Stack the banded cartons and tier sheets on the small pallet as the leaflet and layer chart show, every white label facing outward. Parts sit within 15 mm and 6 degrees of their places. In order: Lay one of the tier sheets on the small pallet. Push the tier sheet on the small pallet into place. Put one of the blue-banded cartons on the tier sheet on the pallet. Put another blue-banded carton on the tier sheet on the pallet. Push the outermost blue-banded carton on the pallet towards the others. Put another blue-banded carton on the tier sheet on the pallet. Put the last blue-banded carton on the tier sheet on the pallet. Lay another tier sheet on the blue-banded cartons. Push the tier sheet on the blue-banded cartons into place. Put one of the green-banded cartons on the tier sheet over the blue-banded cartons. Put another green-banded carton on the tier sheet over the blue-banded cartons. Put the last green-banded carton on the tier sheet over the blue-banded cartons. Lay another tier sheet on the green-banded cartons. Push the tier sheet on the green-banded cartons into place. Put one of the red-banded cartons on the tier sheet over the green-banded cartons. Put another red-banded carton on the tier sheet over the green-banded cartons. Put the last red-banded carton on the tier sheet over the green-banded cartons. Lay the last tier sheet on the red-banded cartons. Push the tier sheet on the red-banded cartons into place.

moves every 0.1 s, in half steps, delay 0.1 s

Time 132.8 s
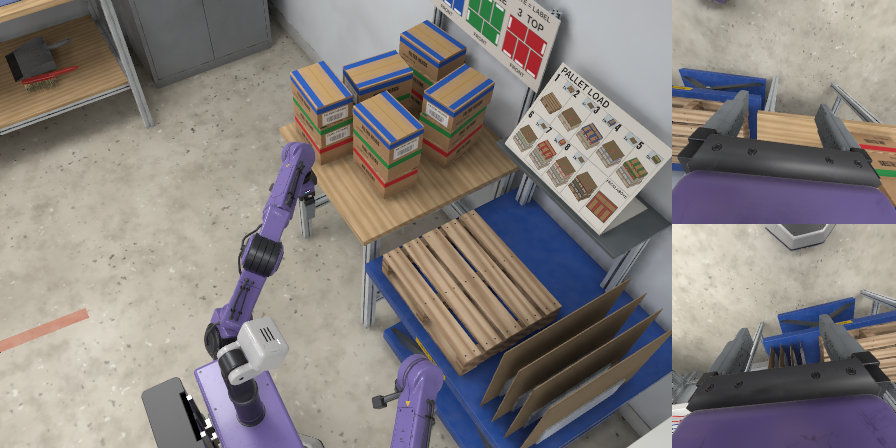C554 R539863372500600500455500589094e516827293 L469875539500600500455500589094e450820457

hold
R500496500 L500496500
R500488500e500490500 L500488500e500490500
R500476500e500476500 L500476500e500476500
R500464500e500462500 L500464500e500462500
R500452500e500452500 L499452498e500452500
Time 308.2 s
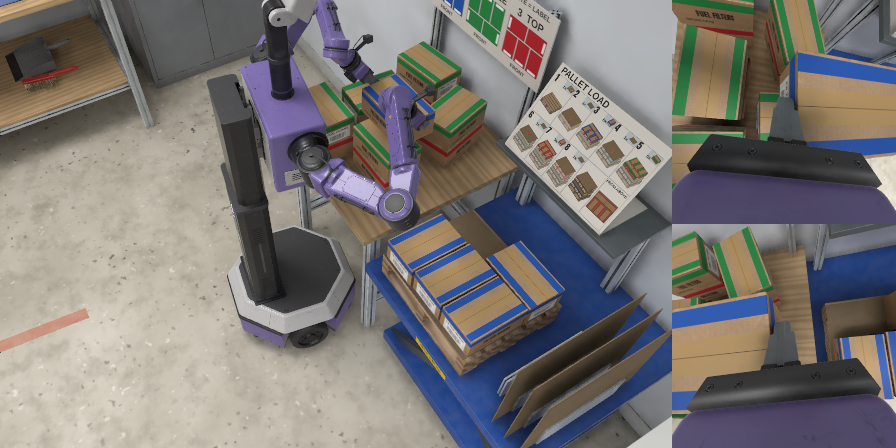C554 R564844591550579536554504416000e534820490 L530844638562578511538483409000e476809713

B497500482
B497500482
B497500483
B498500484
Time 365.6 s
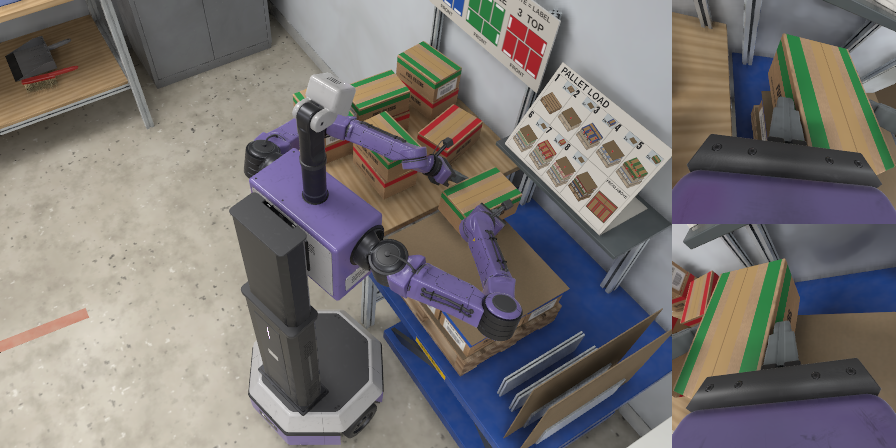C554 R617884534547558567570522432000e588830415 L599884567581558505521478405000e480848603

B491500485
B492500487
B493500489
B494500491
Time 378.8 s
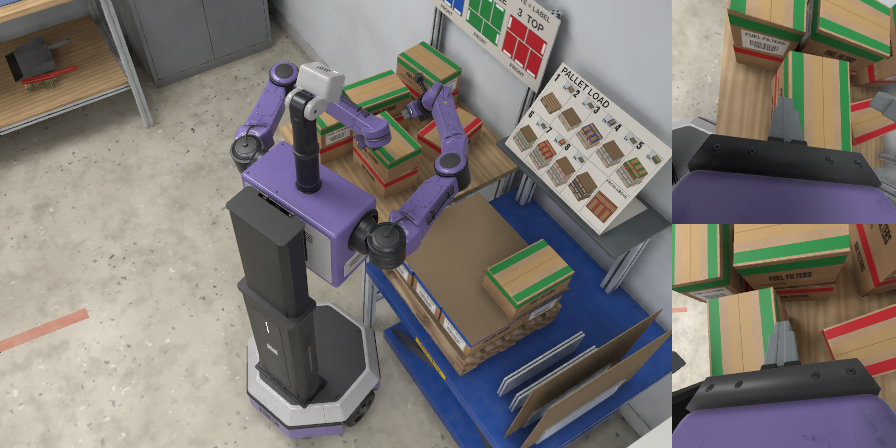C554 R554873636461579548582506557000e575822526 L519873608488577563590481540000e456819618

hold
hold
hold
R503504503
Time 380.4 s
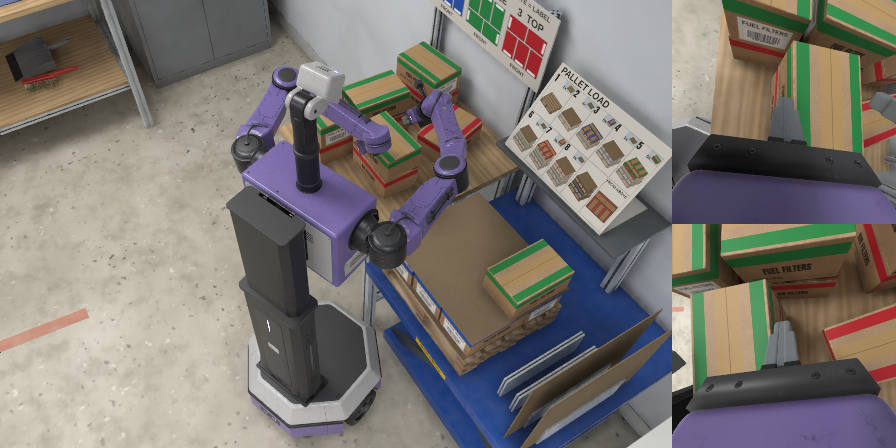C554 R553884636461579548582506557000e574829526 L519884608488576563590481540000e457827618

R492530492 L508530503
R485514491 L512512508
R480504489 L515506511
R483500490
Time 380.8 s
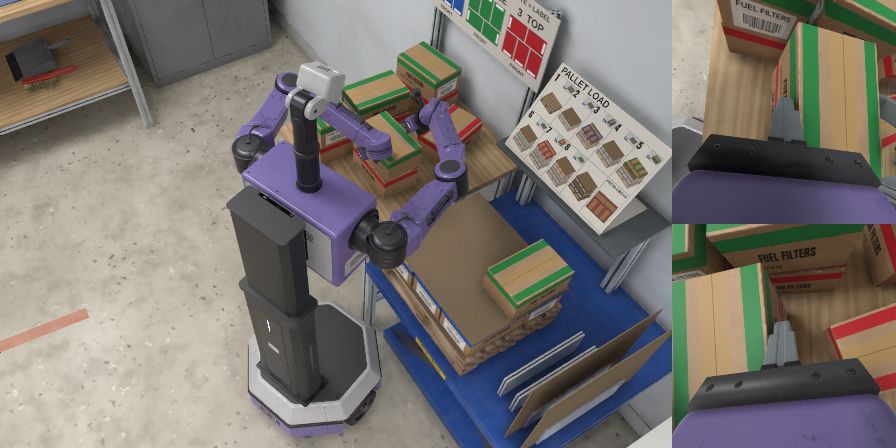C554 R552890635461579548582505557000e575831525 L521889609488576563590481540000e458830618

hold
L509500507
hold
hold
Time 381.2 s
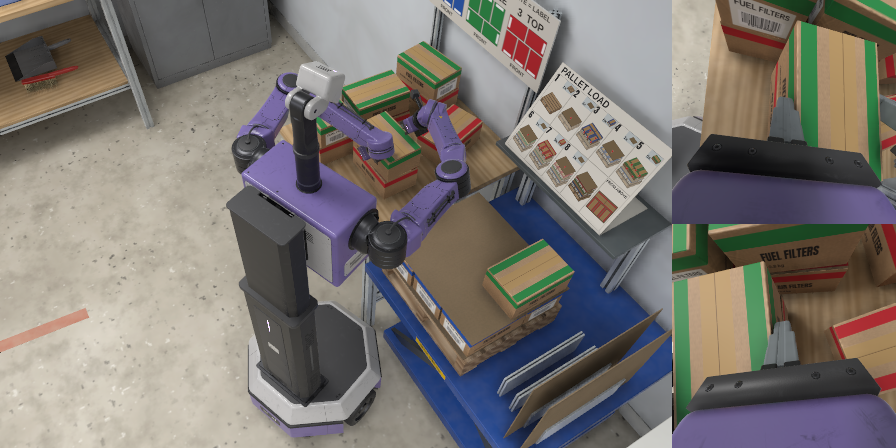C554 R551890634462579549582504557000e576830525 L521889609486577563589482541000e459830618

R487490495 L508490508
R489480494 L509480505
R495462487499502503500 L512462502503506497500
R503450477499506503500 L518444492502510495500
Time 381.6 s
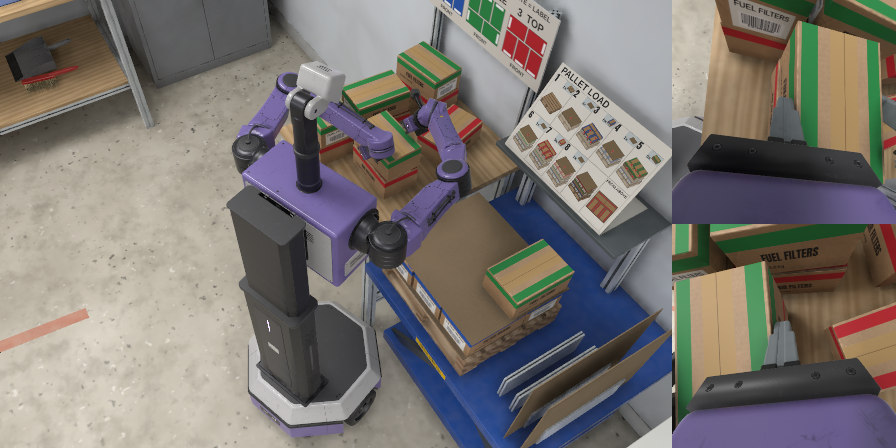C554 R552887634462579549582505556000e576829524 L522888610486577563590483541000e459829618

R518444456498514501500 L528438480504520494500
R536448435498522501500 L541442468504528494500
R555460414499530503500 L553454456505538491500
R566472399499536503500e567438390 L561464449505544491500
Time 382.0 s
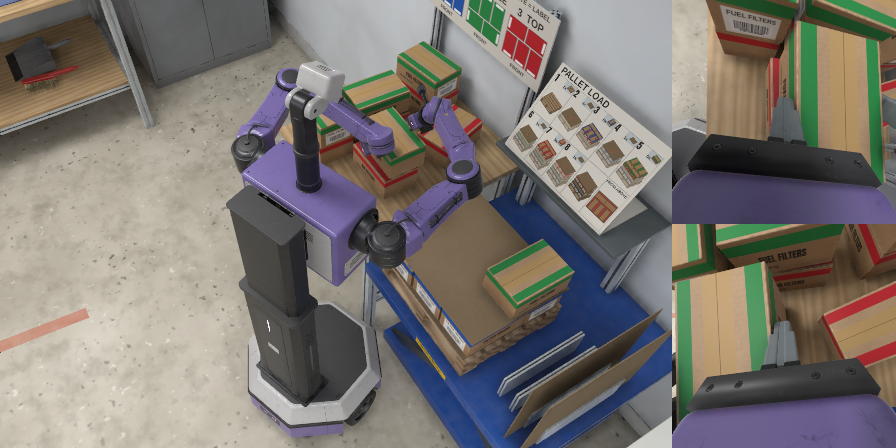C554 R558879626468579553588504547000e585821514 L526880605495577564594481529000e460824617

R571478390499540503500 L568472444505548491500
R572480386499542503500 L570474440505550491500
R571482384499542503500 L572476440504550490500
R571484384498542501500 L574474439504550490500
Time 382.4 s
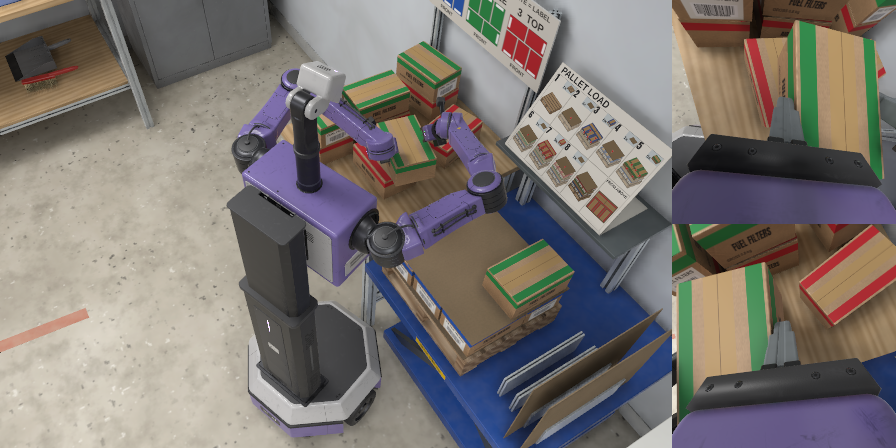C554 R572876608481578559597505525000e594812494 L536877595515576563598478504000e465825615

R571484384498542501500 L577474440504550490500
R568482383498542501500 L579474439502550490500
R568482383498542501500 L580474438502550488500
R566482382498544501500 L582474438502552488500
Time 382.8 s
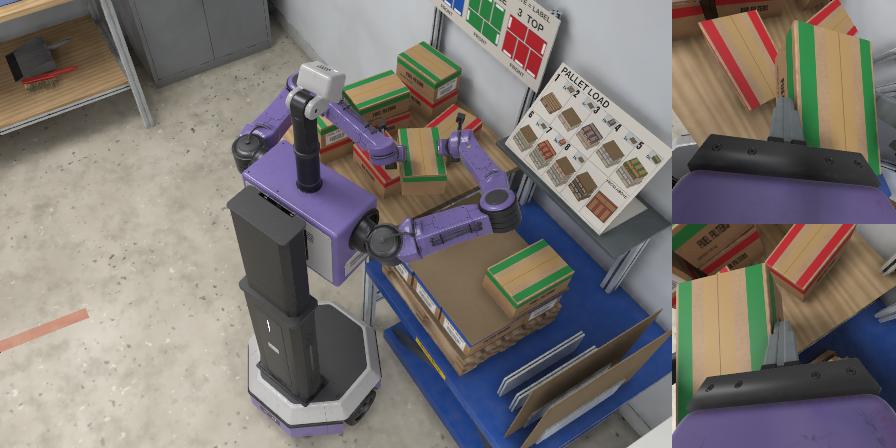C554 R586873589496578562600505501000e597806474 L547874585533576557594475478000e469827613

R566482382498544501500 L584474437502552488500
R564482382499544503500 L586474436502552488500
R564482382499544503500 L587474433499552487500
R562482383498544501500 L589474433499552487500
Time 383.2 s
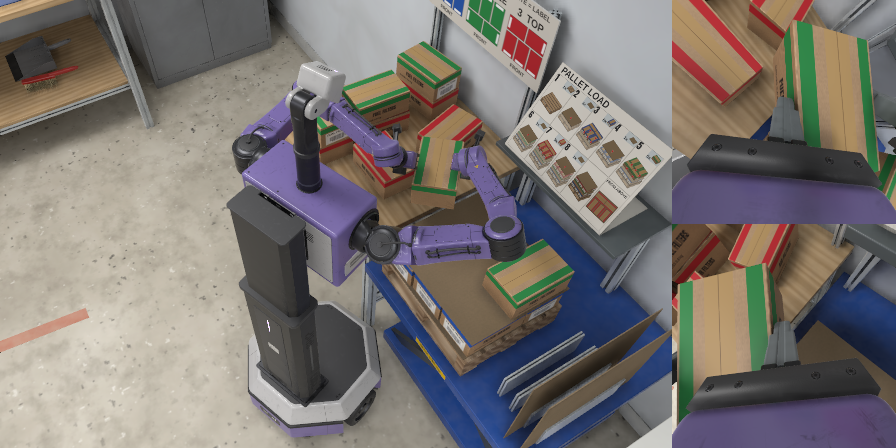C554 R598870569511578561597505476000e595809453 L560872575550574544584472453000e473830610

R560482384498544501500 L591474432499552487500
R558482385500544500500 L593472431499552487500
R556482386500544500500 L594472428497552488500e535536470
R554484384500544500500 L595472426495552489500e534540468
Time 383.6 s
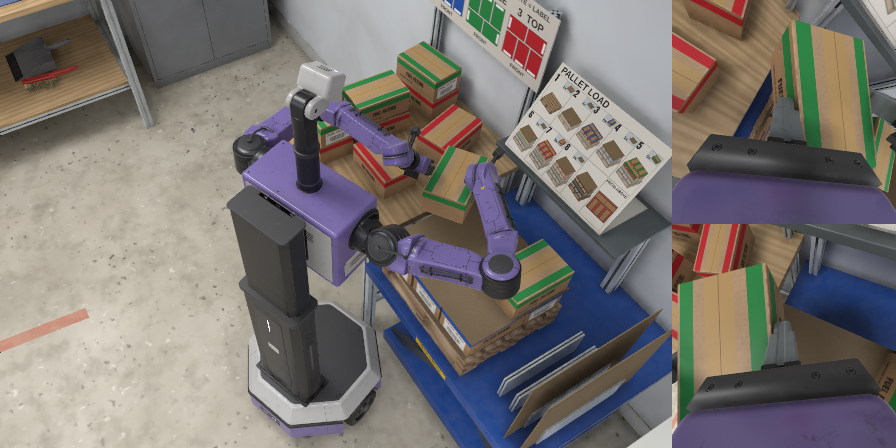C554 R609868549526578556588505452000e590822434 L574869565563573528567468432000e478835607

R553482387501544502500 L596474423495552489500
R551484388501544502500 L596474423495552489500
R549482389501544502500 L597474421495552489500
R548484391500544500500 L596472419494552490500
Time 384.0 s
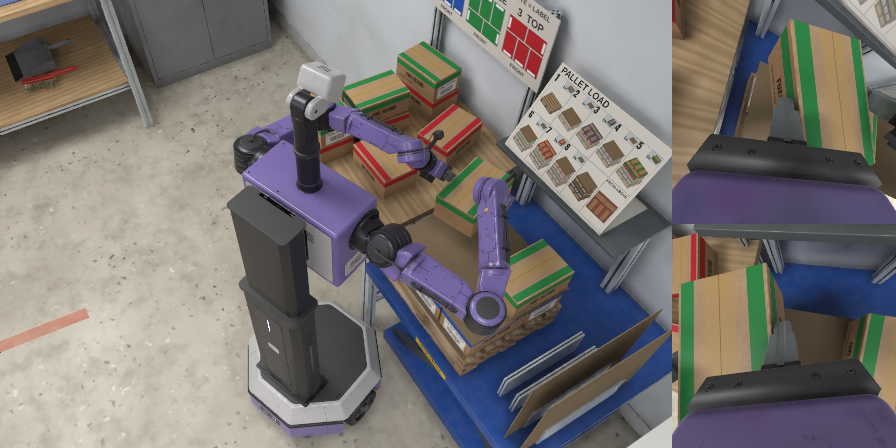C554 R619865530539578549573506432000e582843423 L589866554569572508545465418000e485840600

R543484400500540500500 L591474421494548490500
R537486413500536500500 L580476426494544492500
R525490435500528500500 L560480440494534492500
R515492457500520500500 L542482454495524493500
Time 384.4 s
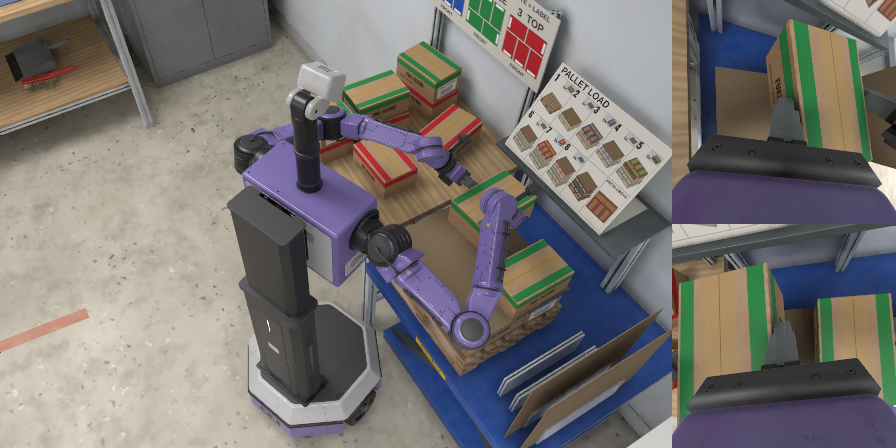C554 R627863513548578539557506418000e575852419 L603864543570570490524463410000e492841591

L522486469495514493500
hold
R494496502
hold
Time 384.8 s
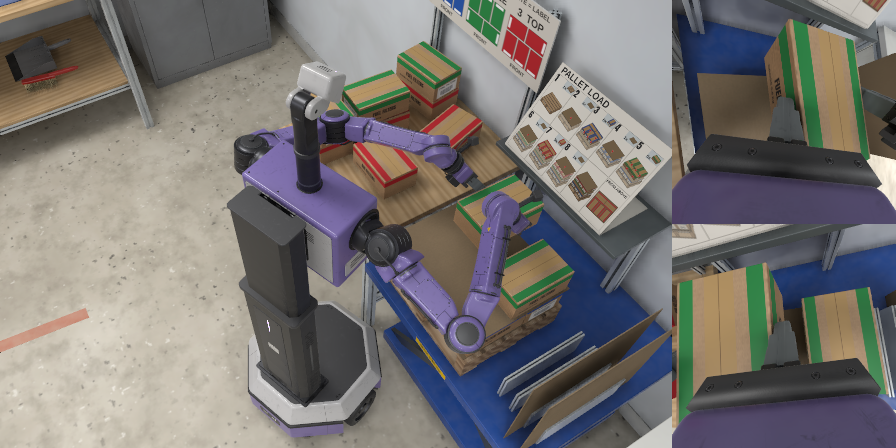C554 R628862510550578537553505416000e573853418 L605863541571569486520462410000e494841589

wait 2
R491510504 L500502485498504496500
R491524504 L499516483
R488550503 L497544482
R490574502 L499568481
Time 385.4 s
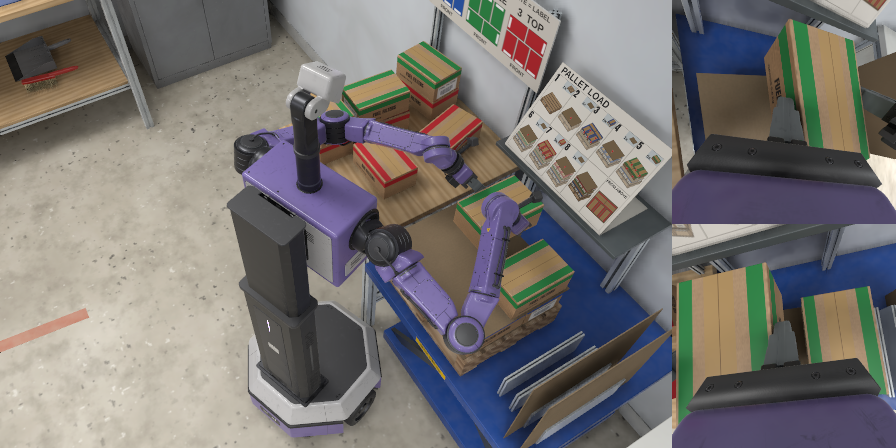C554 R628865510550578537553505416000e572854417 L605866541571569486519462410000e494843589

R491592504 L499586483
R492598506 L499590483
R492588506 L500582485
R490576506 L500568485
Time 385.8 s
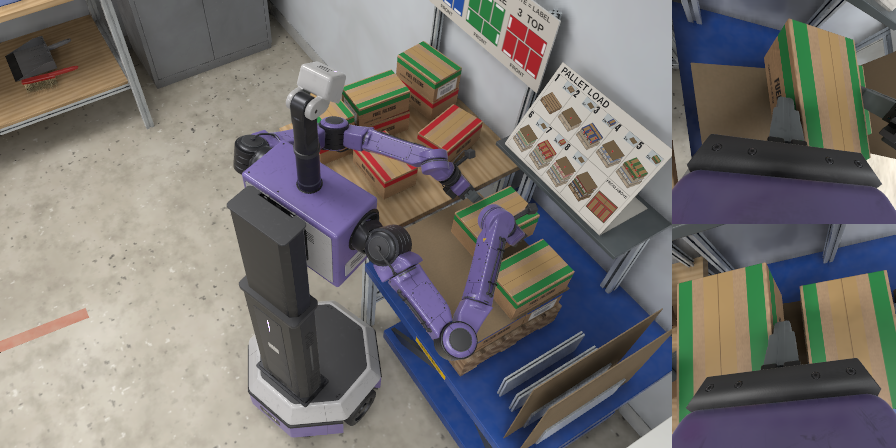C554 R628879510550578537553505416000e566859416 L605881541571569486519462410000e492851588

R490558506 L500550485
R490546506 L500536485
R492534506 L499528483
R492528506 L502520484
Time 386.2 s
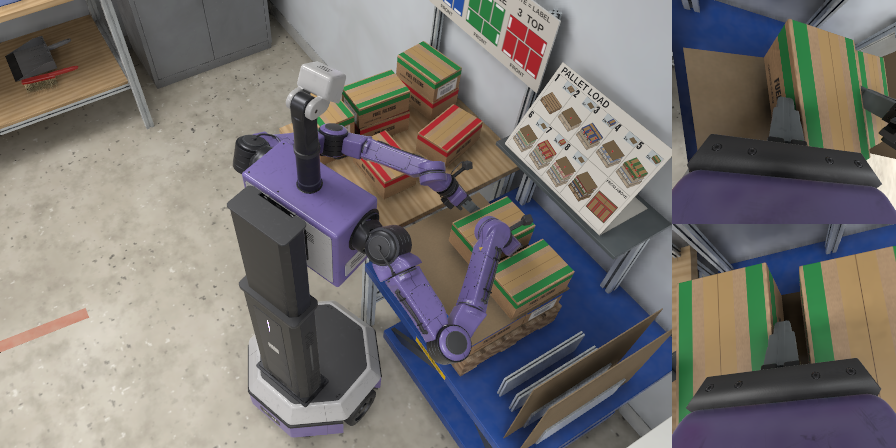C554 R628889510550578537554505416000e564861415 L605891541571569486519462410000e491855587

R492520506 L502514484
R493514505 L501504487
R496508502 L498502494
R500502496 L493502503
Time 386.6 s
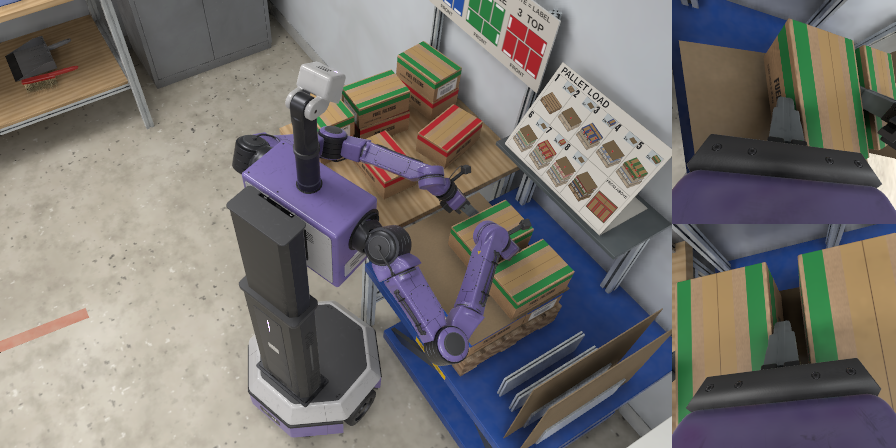C554 R628893509551578537554505416000e563862415 L605893540571569486519462409000e490856587

R500492496e498504501 L493500503
R501476493e503498503
R503450492e507494501 L499498498
R506430489e512488502 L502498495
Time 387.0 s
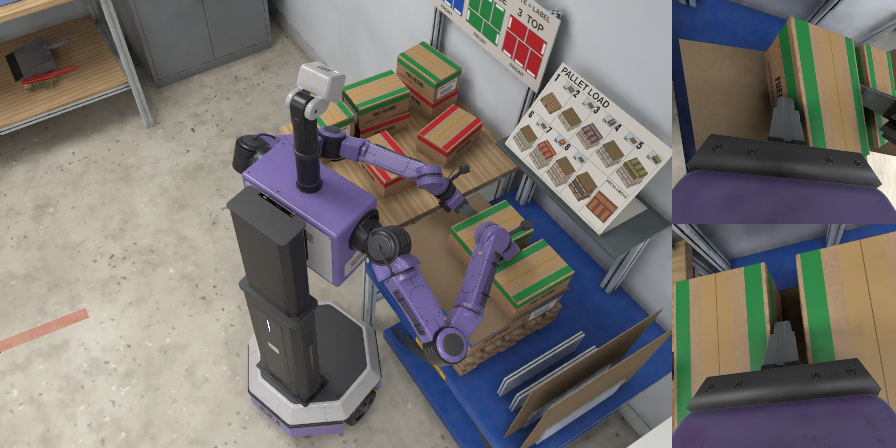C554 R628891509550578537554506416000e563862415 L604893541571568484517461410000e490857588

R510434483 L507500486
R515446474 L513500475
R519462468 L518500466
R521472463 L521500463e520502466
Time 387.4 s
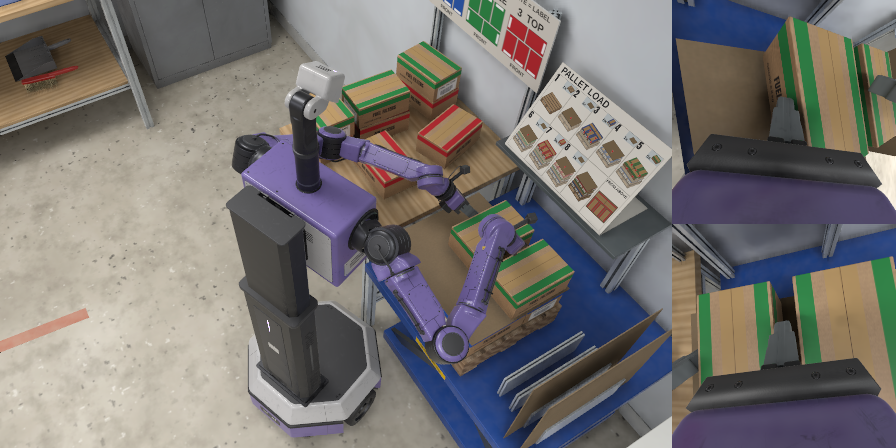C554 R630880506550578537554506416000e563861414 L605893539571568484518461410000e491857585

R519480468 L518500466
R514486477 L513500475
R510492487
R504496494
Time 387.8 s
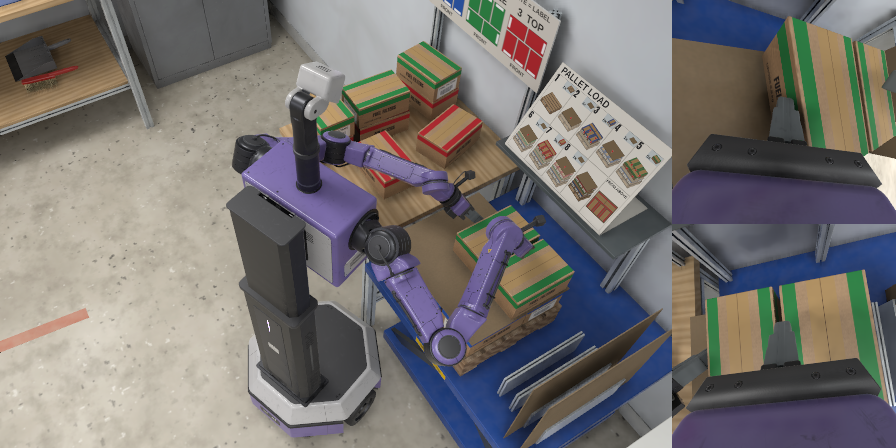C554 R633877501550578537554506416000e562861414 L608893534571568484518461410000e494857581

hold
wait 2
L500500500
L497498503
L496490506
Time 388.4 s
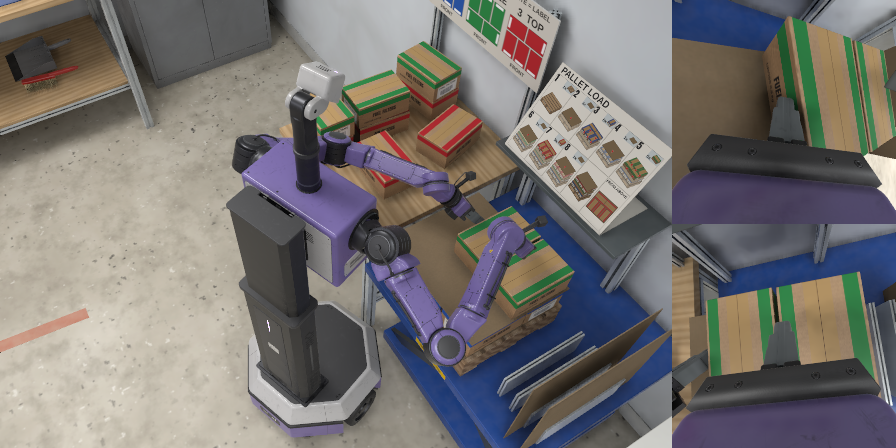C554 R633877500550578537554506416000e562861414 L608893534571568484517461410000e494857581

L496478506
L497456508
R500494500 L495434509
R500480500 L496408506
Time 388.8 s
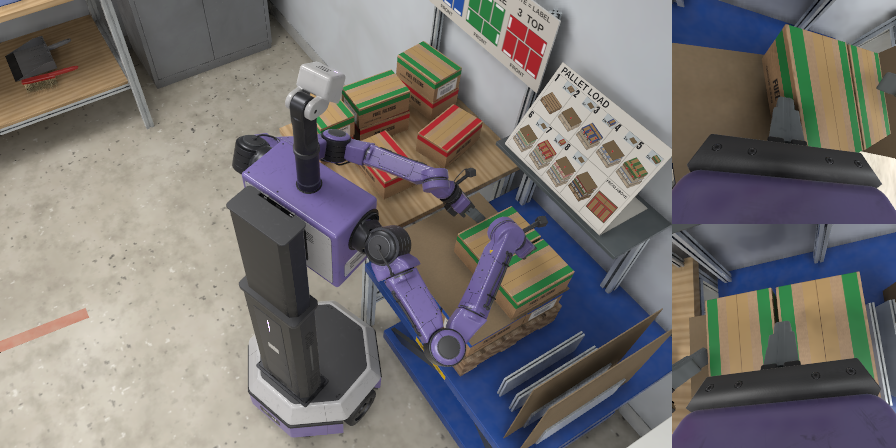C554 R633877500550578537554506416000e562861414 L607888535571568484517461410000e494854583

R498460501 L496390506
R496432502 L496378506
R492412506499498503500 L491376510
R476408516 L478390520499500503500
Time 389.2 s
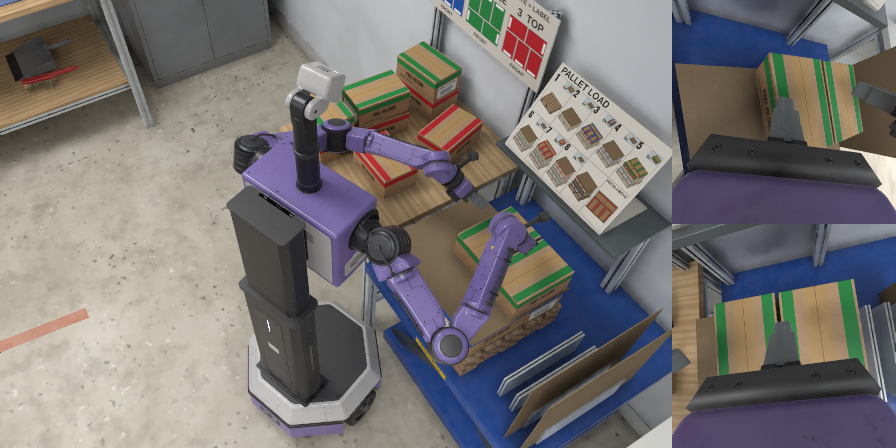C554 R633867500550578537554506416000e565858414 L606869536572568484517461410000e495844586

R458418530498498505500 L461412536498498505500
R433444547499496509500 L440442558498496510500
R413466562498494512500 L419468577498496512500e444488573
R398486573499494513500 L405486589496496512500e431504579
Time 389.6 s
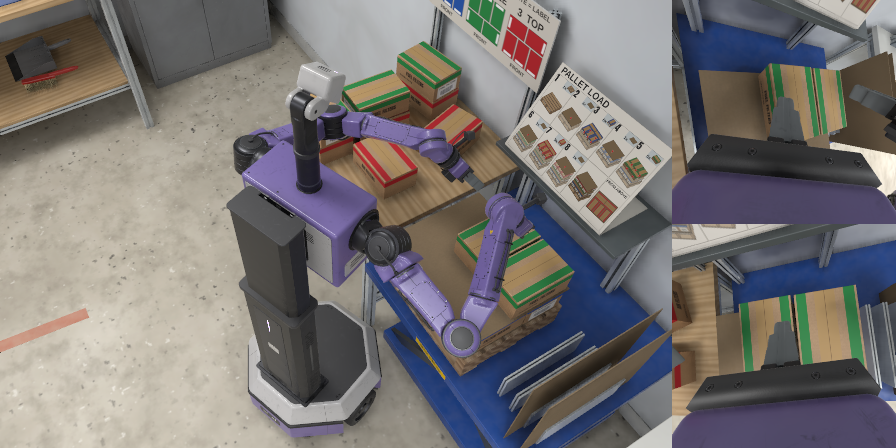C554 R623857507546581538555508417000e573851417 L598857544569571484520460410000e490838595

R392494580500494515500 L399496596497496514500e417504582
R391498582500494515500 L396502598497496514500e411504578
R393500581500494515500 L396504598497496514500e408500571
R396500582500494515500 L396504598497496514500e403500564
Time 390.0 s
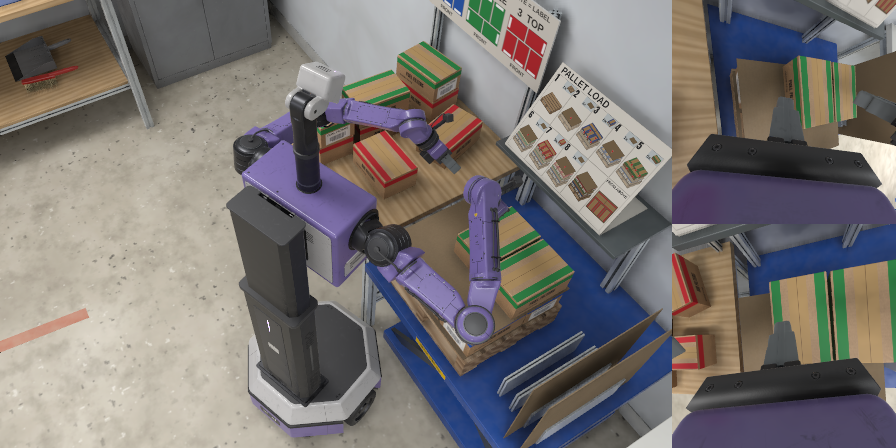C554 R606856521538584539557512419000e581842422 L581856560564575485525461412000e476839608

R399500585500494515500 L396502598498496516500e402498556
R400500587501492517500 L394502598498496516500
R402500588501492517500 L394502598498496516500
R404500588501494517500 L394504598495496515500
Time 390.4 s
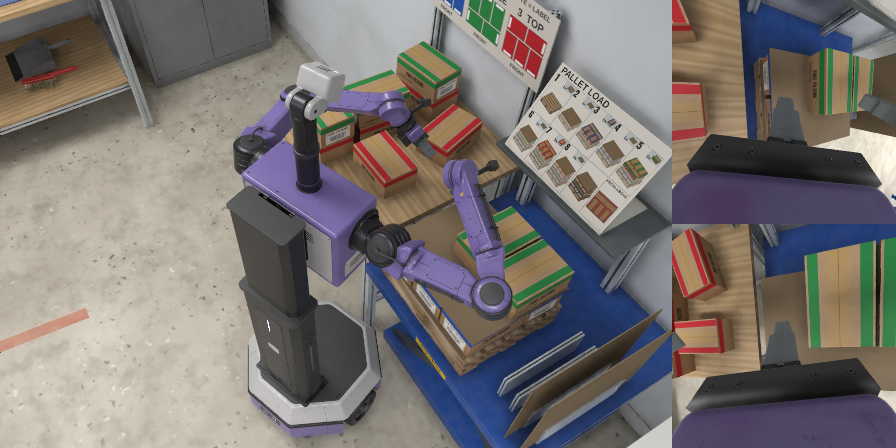C554 R589856535529587540559516421000e589822432 L564856576559580486530462413000e459839617

R405500589501494517500 L394504598496496517500
R403502590502494516500 L394504600496496517500
R403500590502494516500 L396502600498496516500
R403500590502494516500 L396502598497496514500
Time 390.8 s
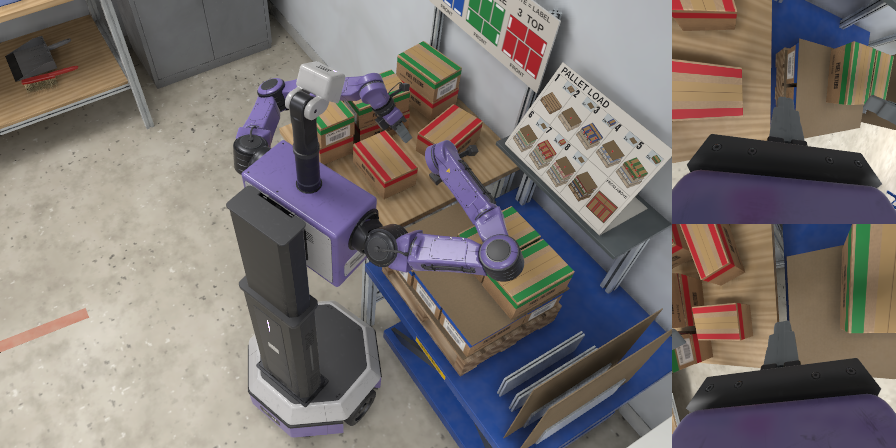C554 R574856549521589540559521422000e592804449 L547856593552584485535463414000e442837621

R403500590503494518500 L396502598497496514500e401492502
R404500592503494518500 L394502598497498514500e403490497
R404500592503494518500 L394502598498498516500e414492492
R404500592502494516500 L394502600498498516500e417486489
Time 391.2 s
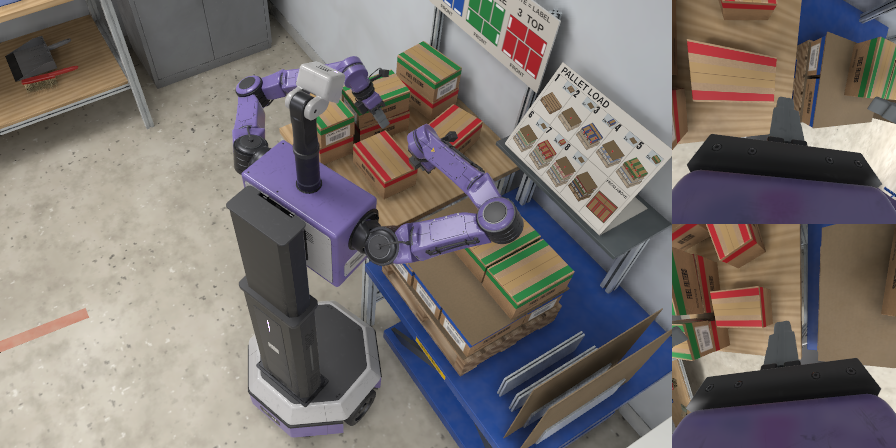C554 R558856564511591541559527424000e592795469 L530856609546587485540464415000e425835622

R404500592502494516500 L394502600498496516500
R403500590501496517500 L394502600496496517500
R404498592501496517500 L394502598495496515500
R404498592503496518500 L394500598497496514500
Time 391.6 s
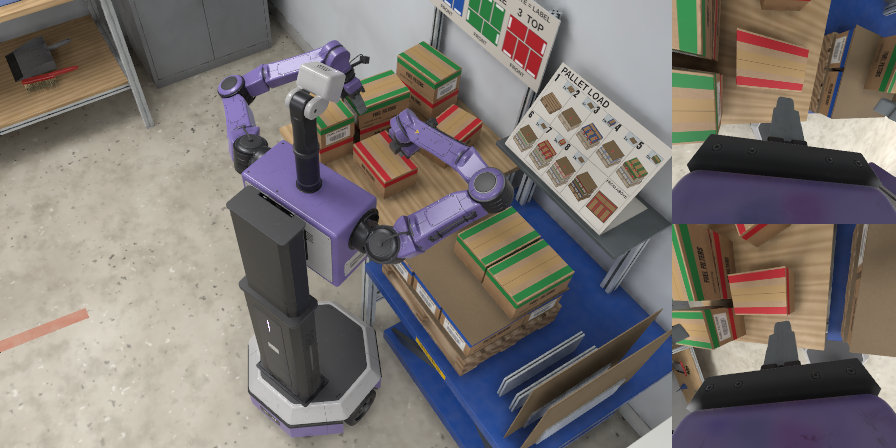C554 R542856579502591540558532425000e587792488 L512856625539591484544467417000e413832619

R404498592503496518500 L394502598497498514500
R404500592503496518500 L396500598498498516500
R404500592502496516500 L396502598498498516500
R406500591502496516500 L396502598498498516500
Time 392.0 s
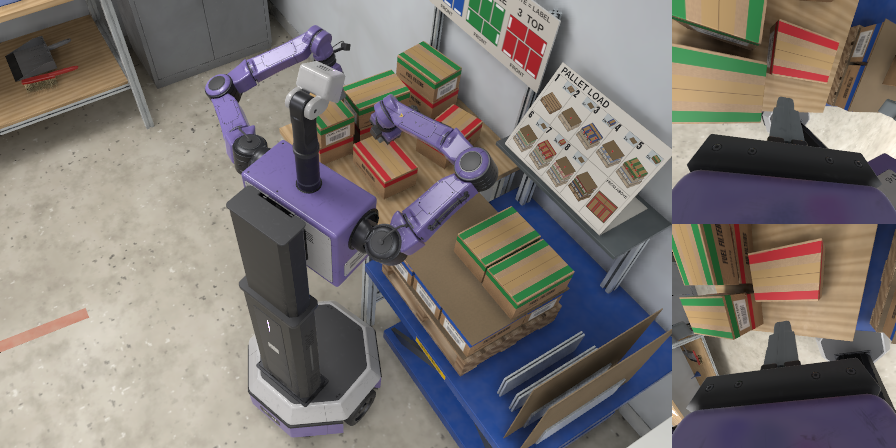C554 R526856594493591541556537426000e581794505 L495856641532593483548469418000e405829616

R406498591502496516500 L394502598497496514500e484492494
R406498591502496516500 L394500598497496514500
R404498592503498518500 L396500598498498516500
R404498592503498518500 L396500598498498516500
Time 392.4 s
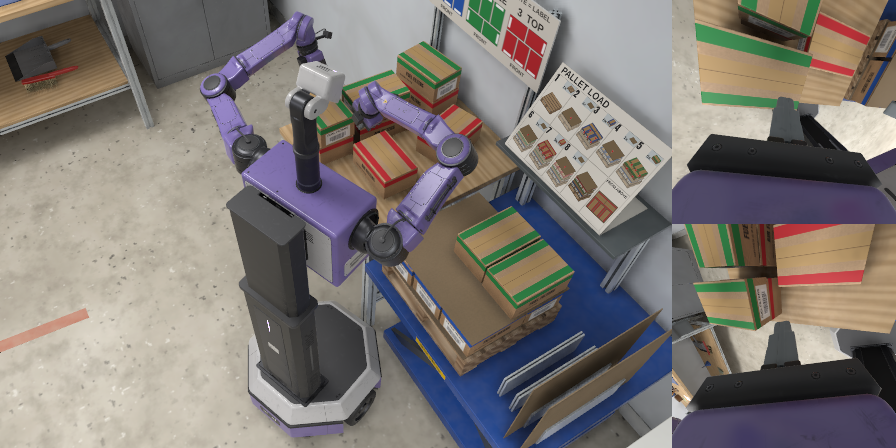C554 R511856609484590540554542427000e570799520 L478856658525595482551471419000e403827615

R406500591502498516500 L397502597498498516500
R412506586502498516500 L401508591498498516500
R418514580502498514500 L409516583499498513500
R436534564503500512500 L426536568500498511500
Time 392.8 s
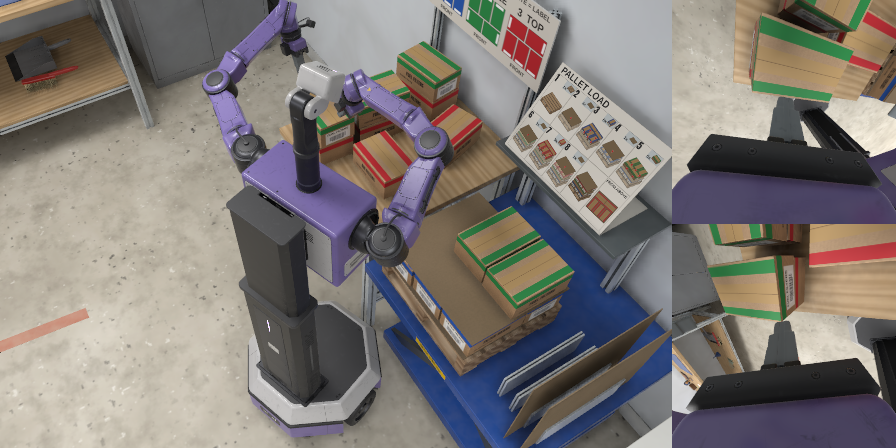C554 R496858623475588540551547428000e557806532 L461857673518596480554474420000e406824617

R453554548504500509500 L445556551499500509500
R476572530 L467574531500500506500
R490576517 L485580515
R500564506 L495566504
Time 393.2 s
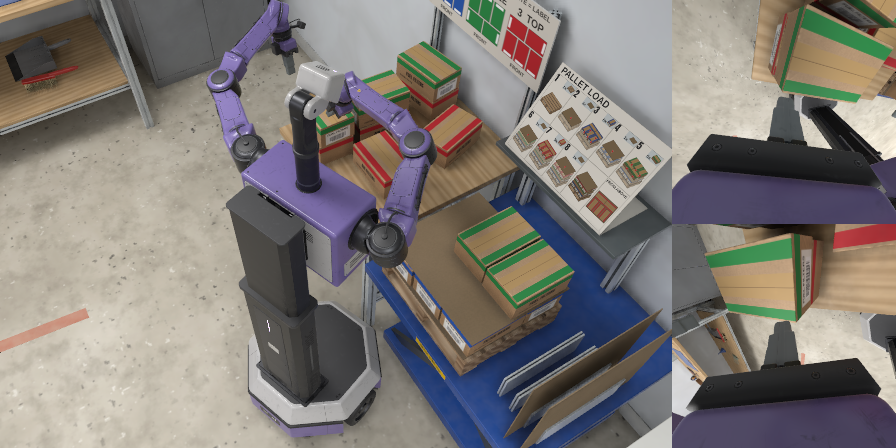C554 R489868629472587541549549428000e551814537 L454867680515597480555475420000e408826617

R503546501 L500546500
R502524499 L502524499
hold
hold
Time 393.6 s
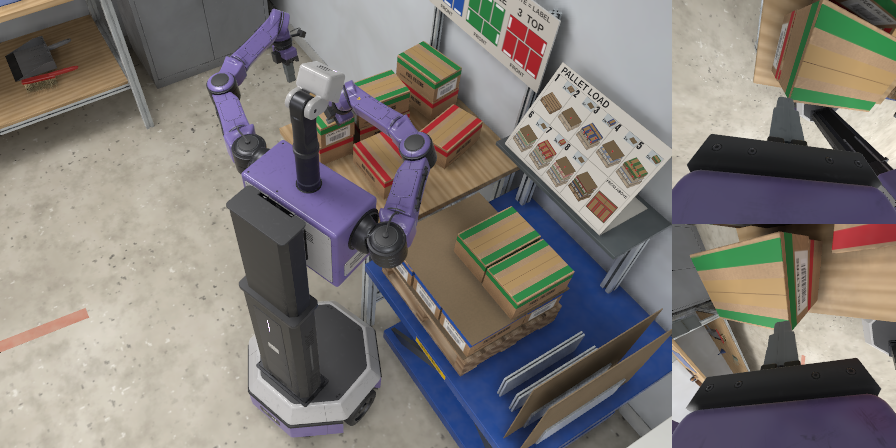C554 R489874630472587541549550429000e551817538 L454873680514597480555476420000e407828617

hold
hold
B500500496
B500500485
B500500469
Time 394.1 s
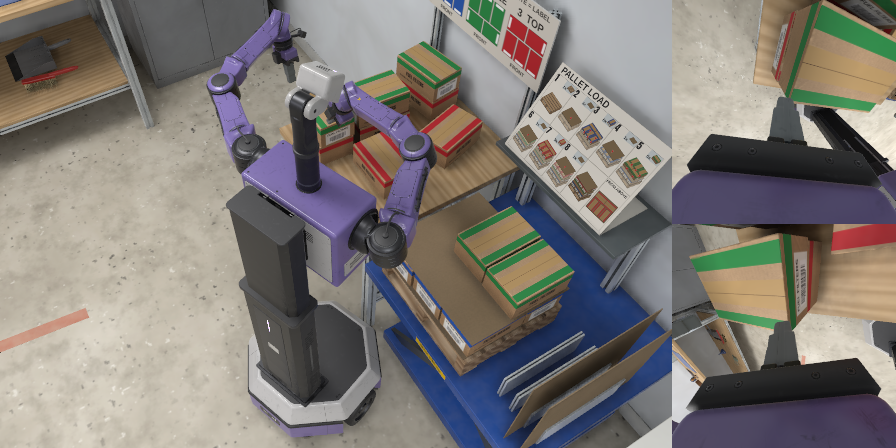C554 R491874629473587542548550428000e552817536 L457873680514597480554476420000e409828618

R504500500 B500500453
R506500500 L506498500 B500500440
R506500498 B500500431
L506498498 B500500426
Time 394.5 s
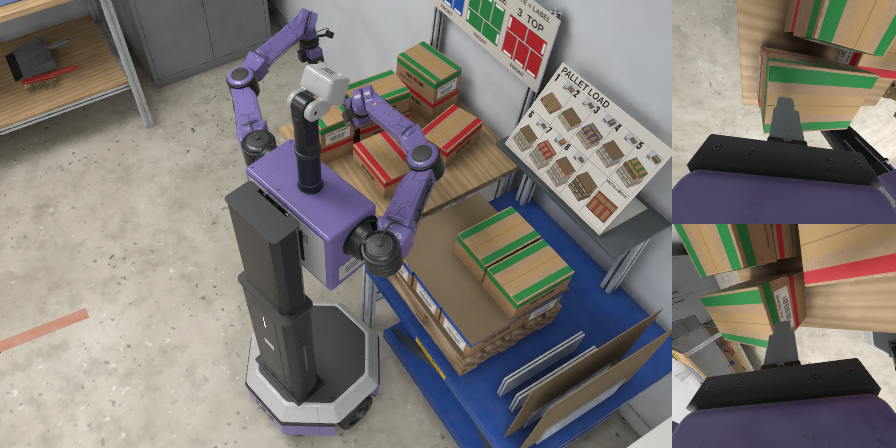C554 R512874624479587546536550421000e557817523 L486873680511597478541476412000e429828626

B500500425
B500500429
B500500436
L498500501 B500500447
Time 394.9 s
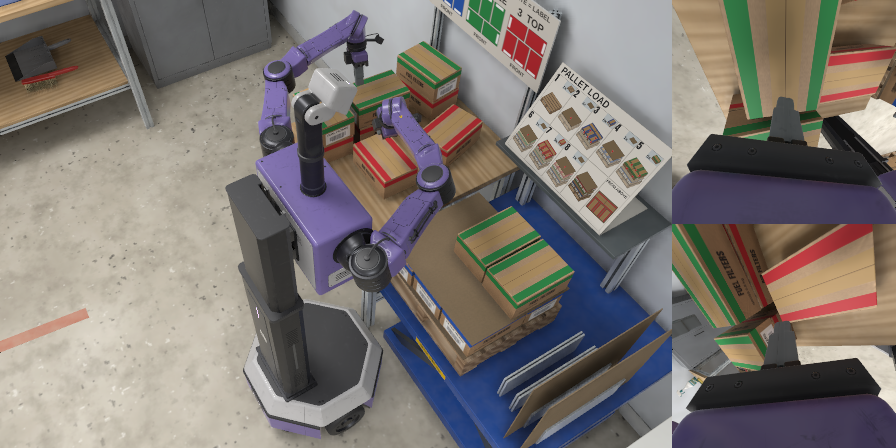C554 R537874613489587549520550416000e561817505 L523873673506597477523476406000e456828632

B500500461
L496500502 B500500478
R496500502 L494500502 B497500495
R494500502 L493500503 B486500510
